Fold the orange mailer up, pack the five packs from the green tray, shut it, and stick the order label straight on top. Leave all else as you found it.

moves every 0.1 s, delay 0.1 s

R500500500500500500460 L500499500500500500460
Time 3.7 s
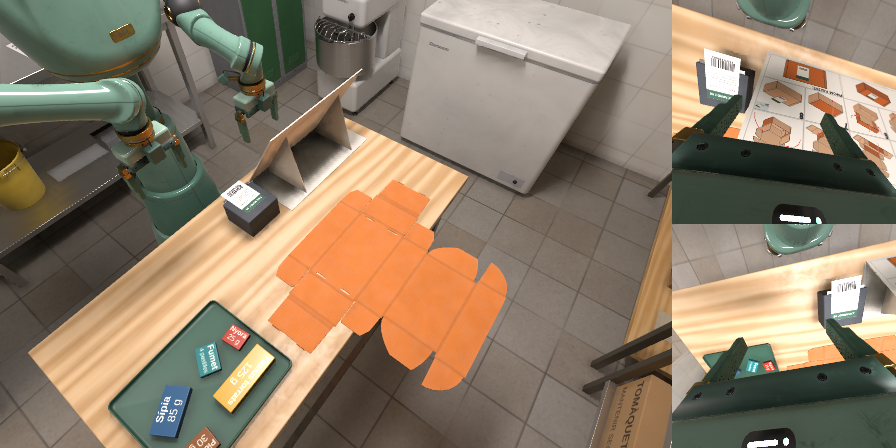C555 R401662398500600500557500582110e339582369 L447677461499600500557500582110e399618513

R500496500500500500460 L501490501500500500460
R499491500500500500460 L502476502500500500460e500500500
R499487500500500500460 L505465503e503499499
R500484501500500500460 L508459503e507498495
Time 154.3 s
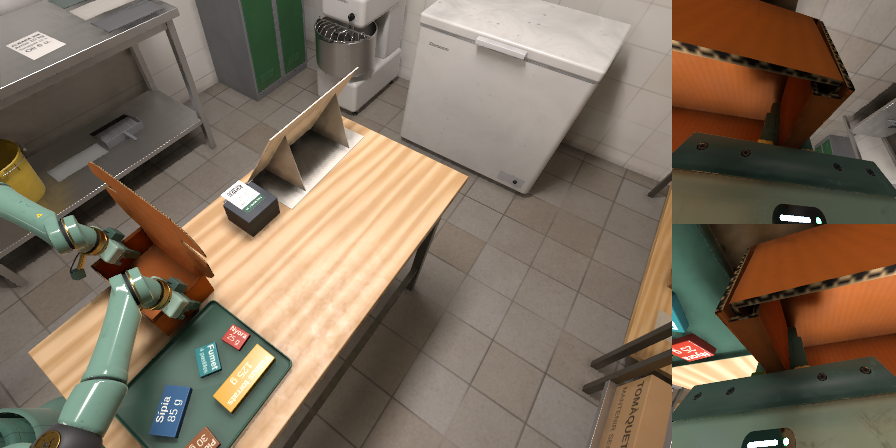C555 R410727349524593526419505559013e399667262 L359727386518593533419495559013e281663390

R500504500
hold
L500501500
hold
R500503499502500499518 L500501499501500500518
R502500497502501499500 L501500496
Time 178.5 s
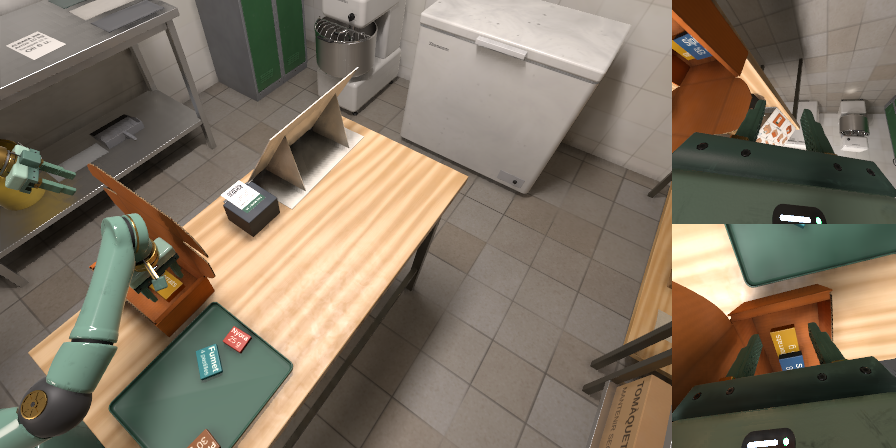C555 R406702345500600500442500419065e394662273 L331683412557579524460501592050e230661403

R541506464
R537508464500501499529
R527509471500506499500
R515509480500511500500
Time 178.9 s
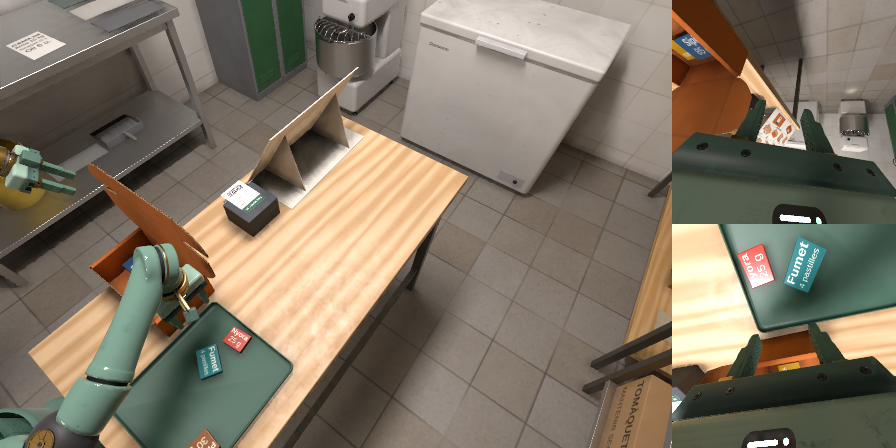C555 R423705330500600500441500420088e399665262 L331683412557579524460501592050e230661403

R507506488500515500500
R503503493500518500500e502495494
R501502495499519500500
R501502495499519500500
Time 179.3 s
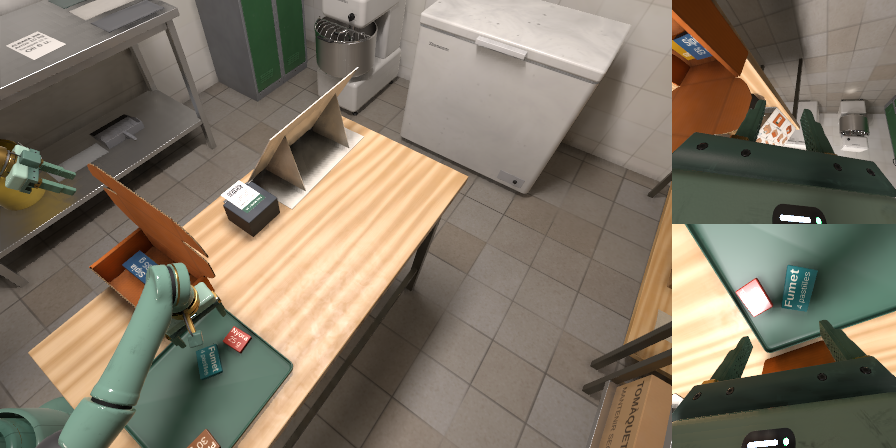C555 R426707325500600500423500436094e400665258 L331683412557579524460501592050e231661403

R501503496500519500500
R501503496500519500500
R501503495500519500500
R501503495500519500500
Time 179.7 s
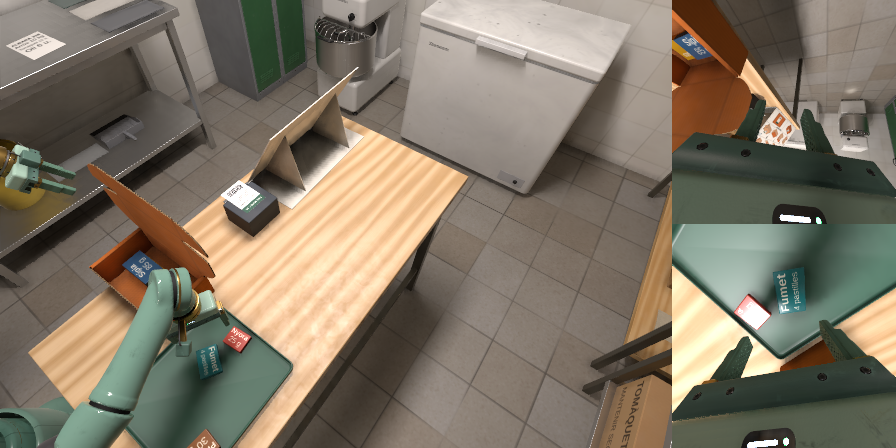C555 R427709323500600500408500461094e400664256 L331683412557579524460501592050e231661403

R501503495500519500500
R500503495500519500500
R500503495500519500500
R500504495500519500500
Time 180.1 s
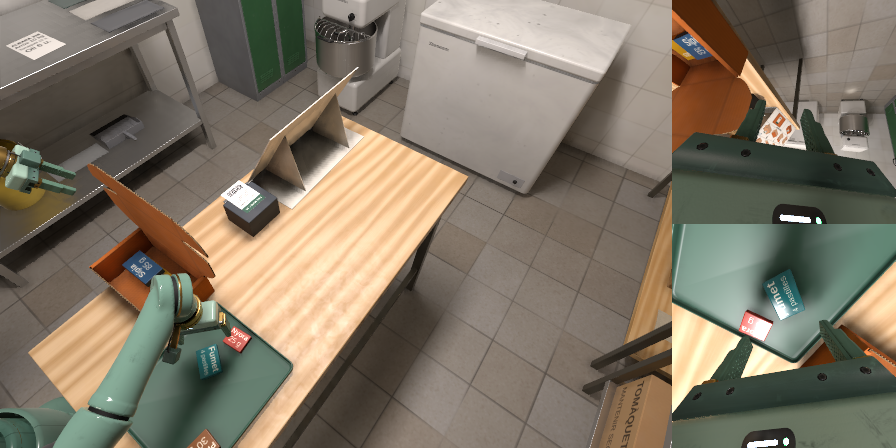C555 R427711321500600500401500489094e400663254 L331683412557579524460501592050e231661403

R500504495500519500500
R500504495500519500500
R500504495500519500500
R500504495500519500500
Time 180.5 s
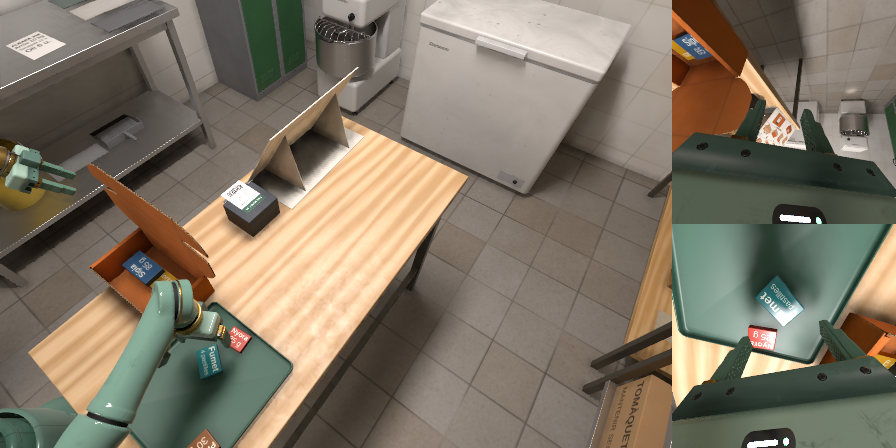C555 R427713319500600500402500518094e401663251 L331683412557579524460501592050e231661403

R500504496500519500500
R499504495500519500500
R499505495500518500500
R499505495500518500500
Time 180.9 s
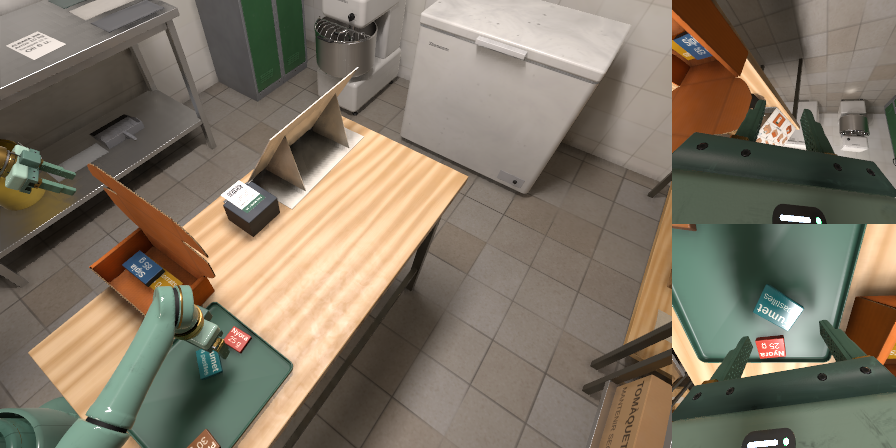C555 R427715318500600500411500546094e401662249 L331683412557579524460501592050e231661403

R499505495500519500500
R499504495500519500500
R499504495500519501500
R499504496500519501500
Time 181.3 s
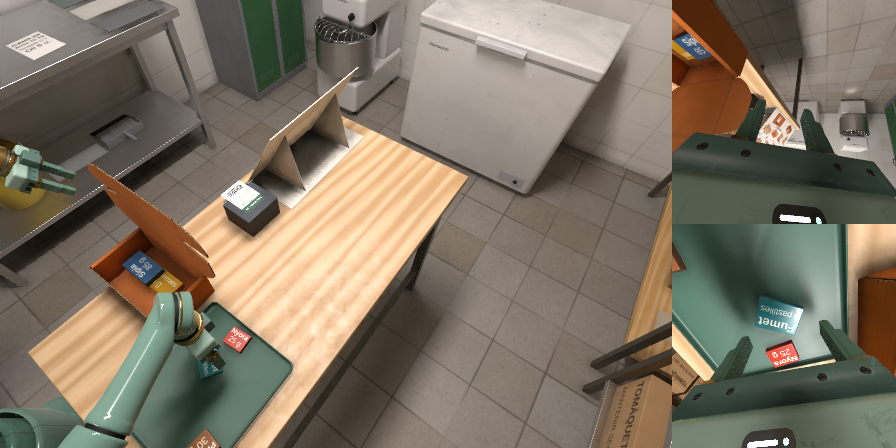C555 R427717315500600500428500570094e401662247 L331683412557579524460501592050e231661403

R499505495500519500500e499494495
R499505495500519500500e499494495
R499504495500519500500e500498496
R500504496500517500500
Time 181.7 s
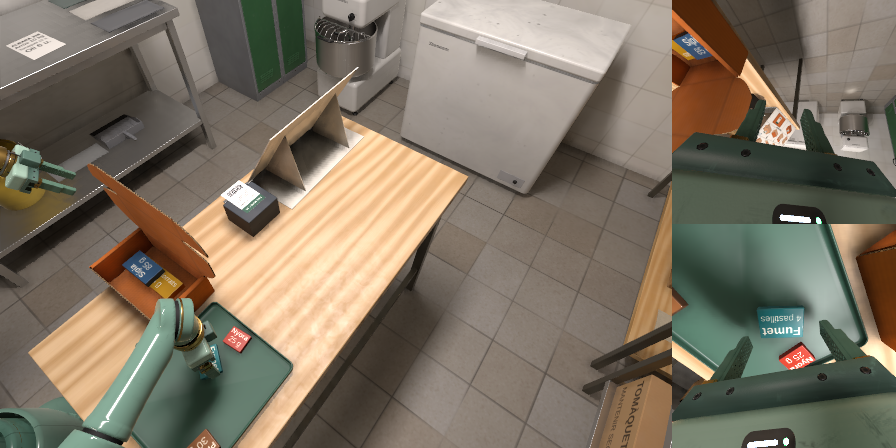C555 R427720314500600500451500587094e401660245 L331683412557579524460501592050e231661403

R500503497500511500500
hold
hold
hold
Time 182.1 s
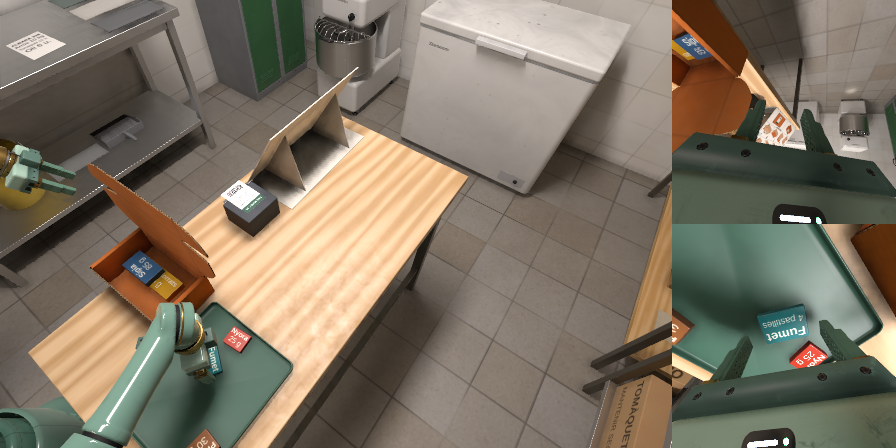C555 R427721313500600500463500593094e401660245 L331683412557579524460501592050e231661403

hold
R499507499500500500486
R498515498
R499516498
R499512499
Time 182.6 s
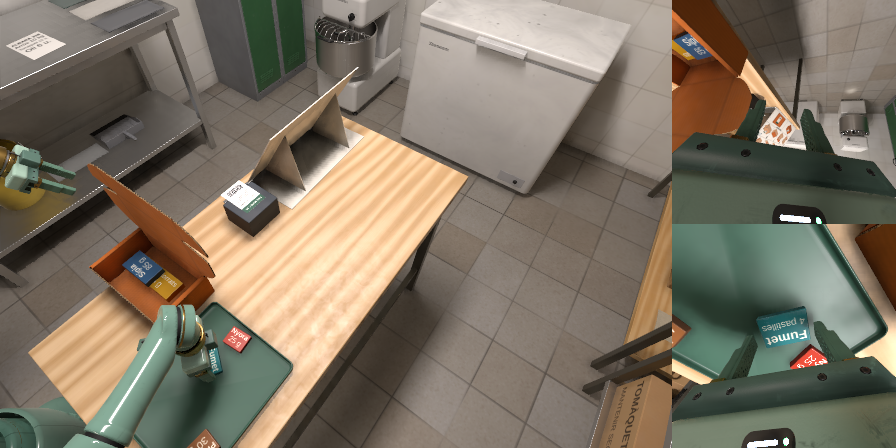C555 R427725312500600500463500593080e401663244 L331683412557579524460501592050e231661403

R499509500
R500506500
hold
R499500499
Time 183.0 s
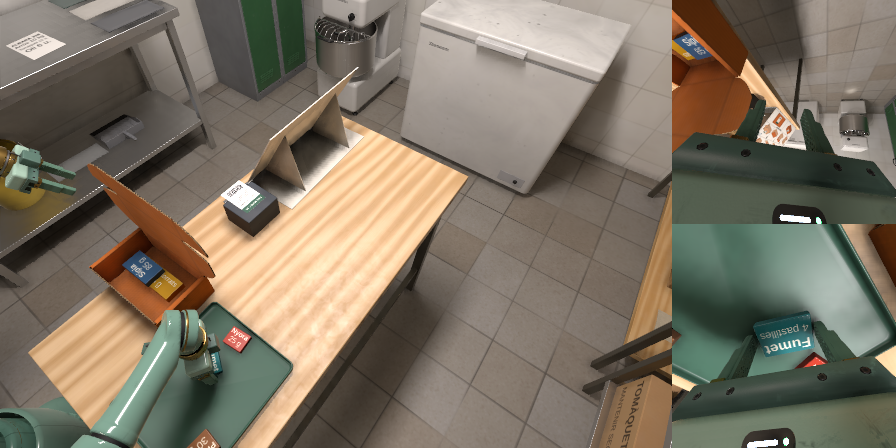C555 R427729312500600500463500593080e402664244 L331683412557579524460501592050e231661403

R499499499500500500460
R499499500500500500460
R500500500500500500460
R500500500500500500490
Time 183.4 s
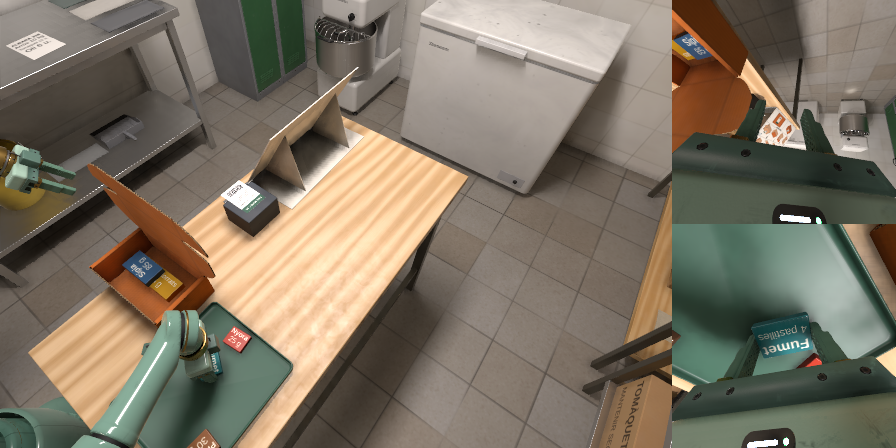C555 R427729312500600500463500593069e402664244 L331683412557579524460501592050e231661403

R500500499500500500490
R499500499500500500490
hold
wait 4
R500482500
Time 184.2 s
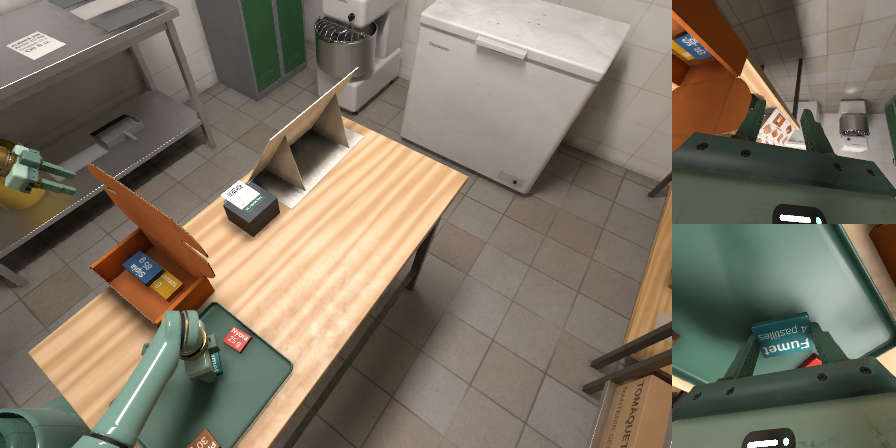C555 R427729312500600500463500593069e402664244 L331683412557579524460501592050e231661403

R500465500500499500500
R501457503500498499500
R502460505500496500500
R502474505500490500500
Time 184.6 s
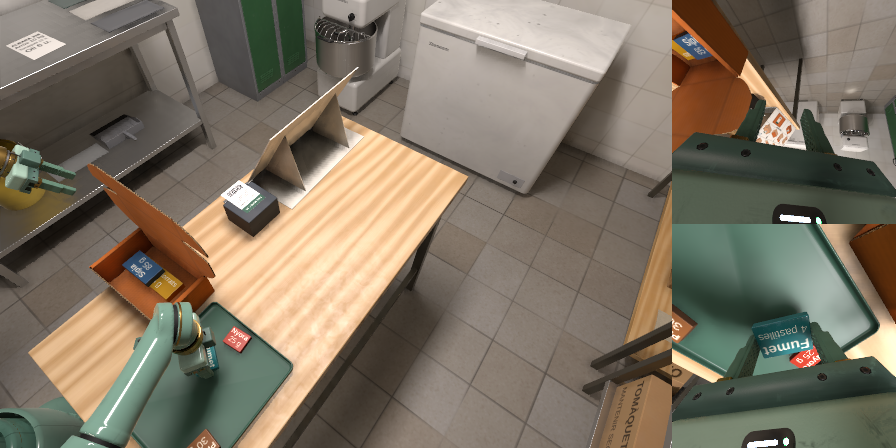C555 R427715313500600500461500592069e400658245 L331682412557579524460500592050e231661403

R501489503500484500500
R501496502500482500500
R501496501500481500500
R501496502500481500500
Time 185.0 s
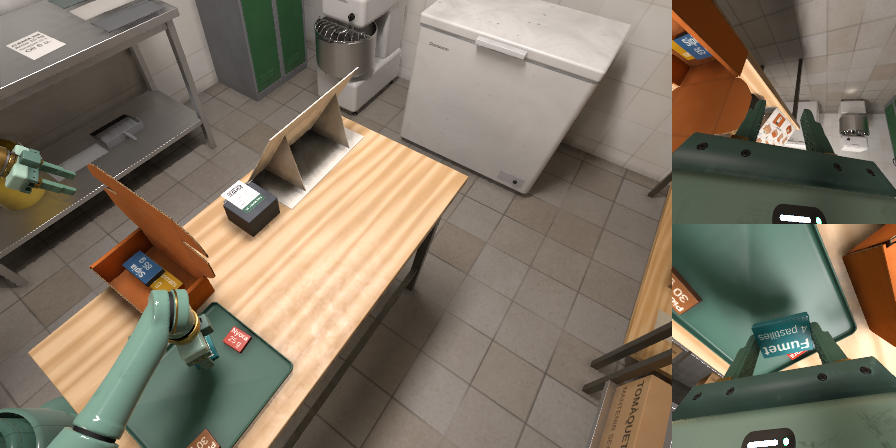C555 R428710315500600500441500581069e400658247 L331683412557579524460501592050e231661403

R501496502500482499500
R501496502500482499500
R500496502500482500500
R500497502500482500500
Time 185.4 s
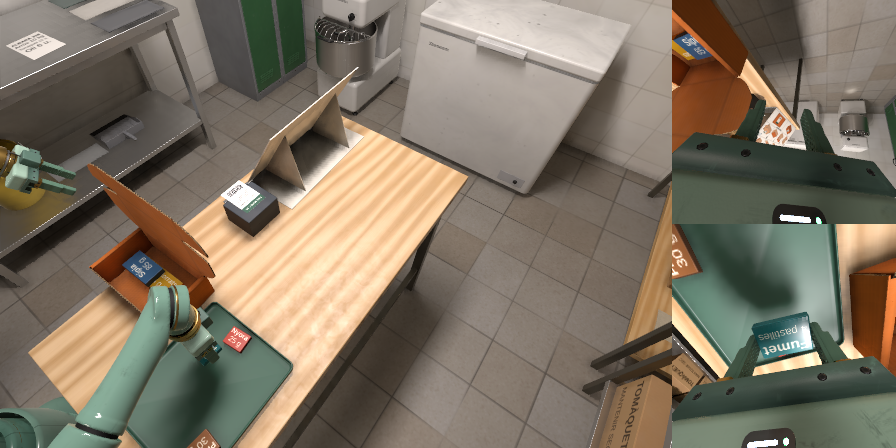C555 R428708316500600500419500558069e400659249 L331683412557579524460500592050e231661403

R501497503500482500500
R501497503500482500500
R501496503500482500500
R501497502500482499500
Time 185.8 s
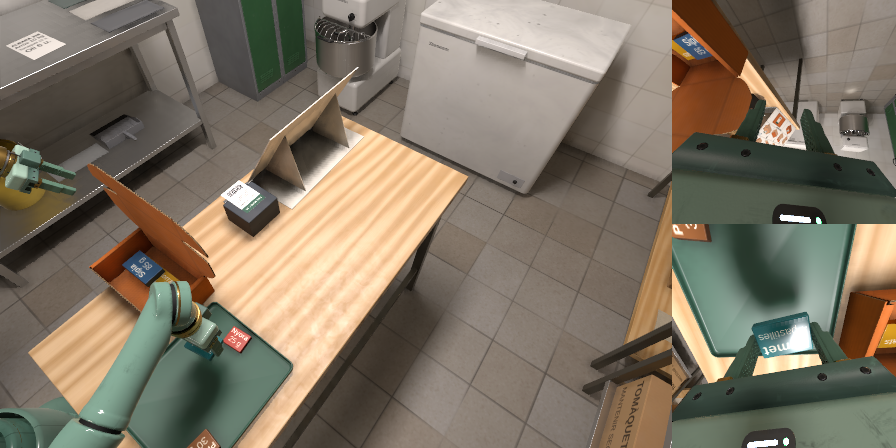C555 R429707317500600500407500537069e400660251 L331683412557579524460501592050e231661403

R501497503501482499500
R501497503501481500500e499498503
R501496503500481500500
R501496503500482500500
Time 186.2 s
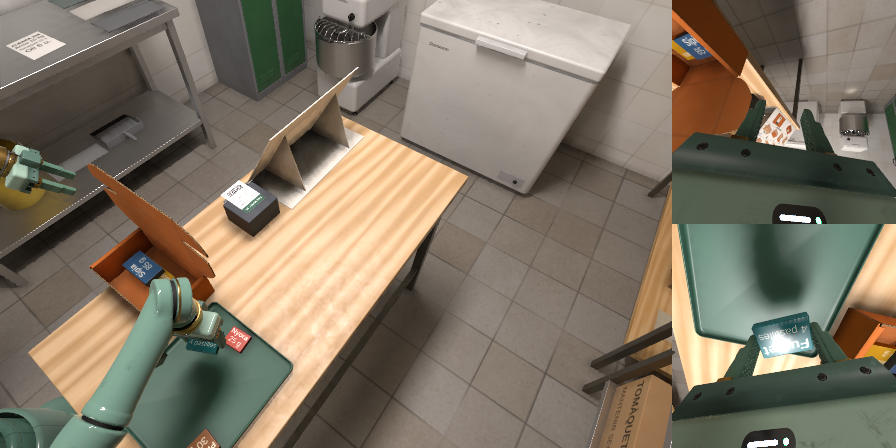C555 R429706318500600500400500509069e400660252 L331683412557579524460501592050e230661403

R501497503500482500500
R501498503500482500500
R501497503500482499500
R500497503500482499500
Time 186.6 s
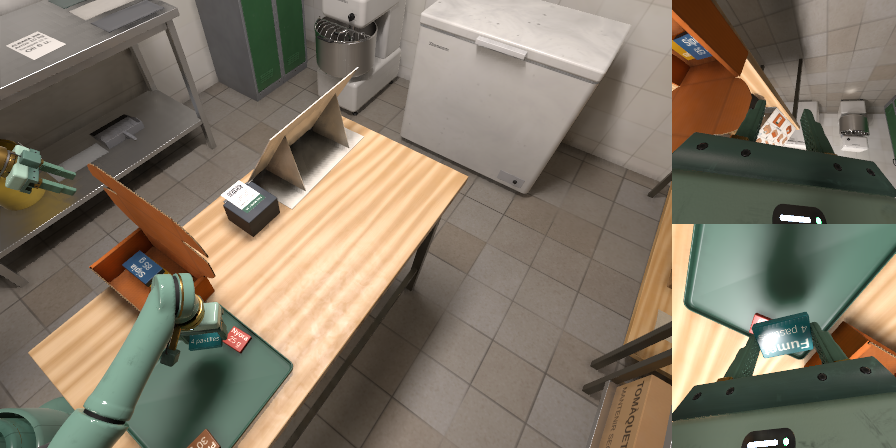C555 R430705320500600500402500481069e400662255 L331683412557579524460501592050e230661403

R500497503500482500500
R500498503500482500500
R500498503500481500500
R499497503501481500500
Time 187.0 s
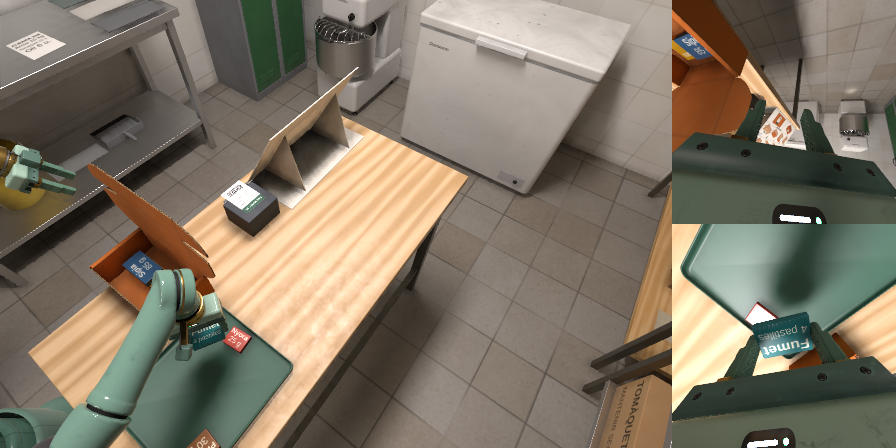C555 R430705321500600500411500455069e400663257 L331683412557579524460501592050e230661403

R499497503501482500500
R499498503500482500500
R499498503500482500500
R499498504500482499500
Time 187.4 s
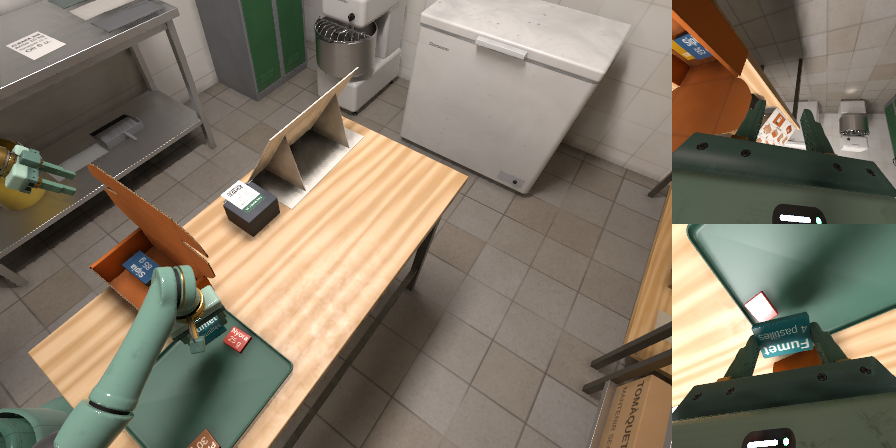C555 R430704323499600500427500431069e399664259 L331683412557579524460501592050e230661403

R497498507500484499500
R484497519500490500500
R471498532
R463499538
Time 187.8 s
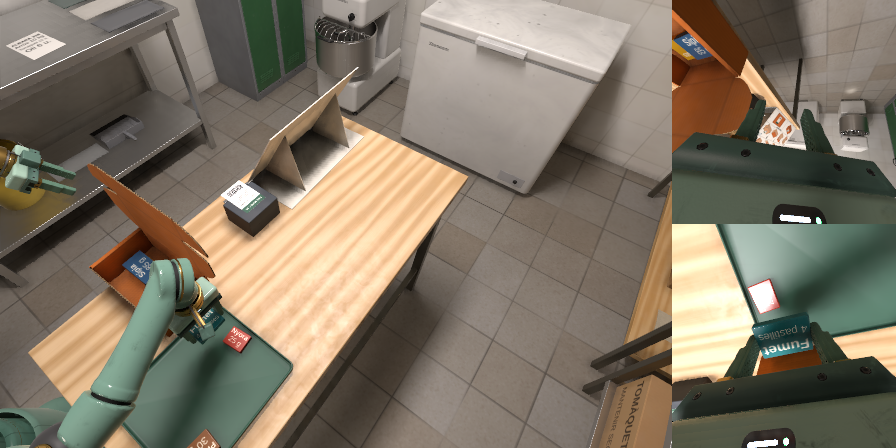C555 R425703329500600500442500419069e398664265 L331683412557579524460500592050e231661403

R461501536
R462501534
R465501532
R470501527
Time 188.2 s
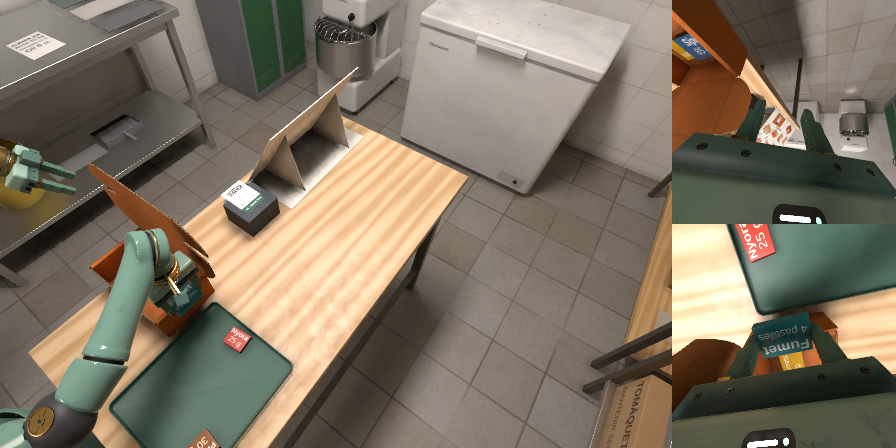C555 R409704345500600500442500419069e392663277 L331683412557579524460500592050e231661403

R477501520
R487500510
hold
R499499500
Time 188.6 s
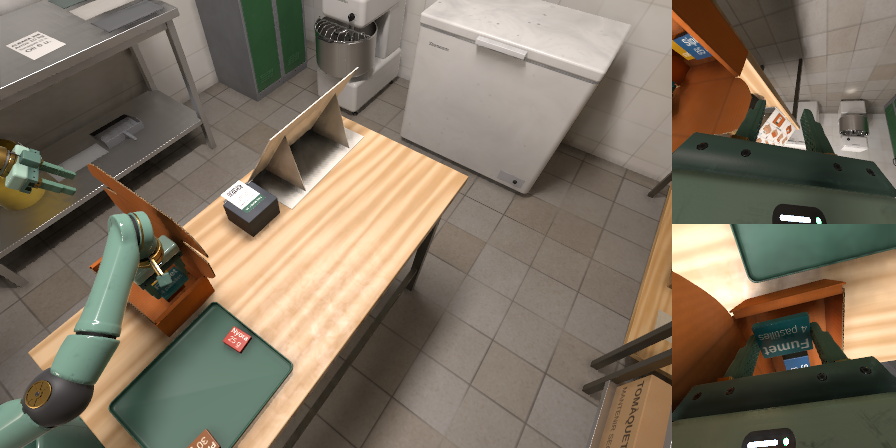C555 R401704352500600500442500419069e390663282 L331683412557579524460501592050e231661403

hold
R500502500
R500517499
R499532499500499500500
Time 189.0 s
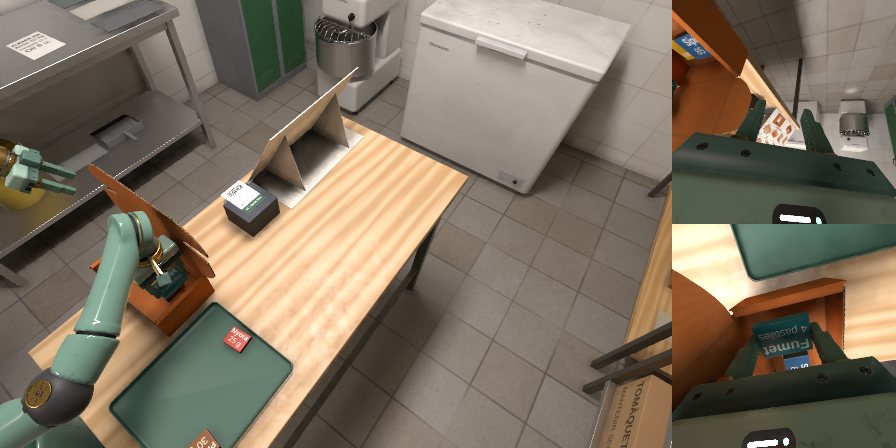C555 R401706353500600500442500419069e390665282 L331683412557579524460501592050e230661403

R499540500
R500539500
R500533499
R500524499
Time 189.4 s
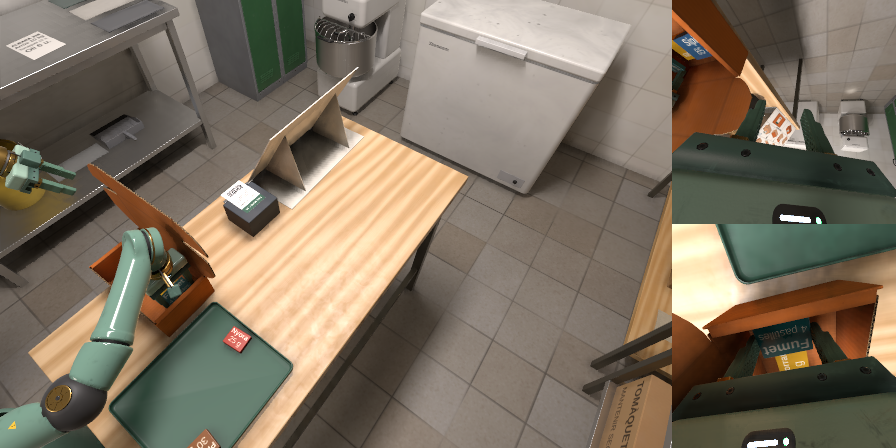C555 R401723353500600500442500418069e391675281 L331683412557579524460501592050e230661403

R499514500
R499507500
R499502500
R500500499500500500510
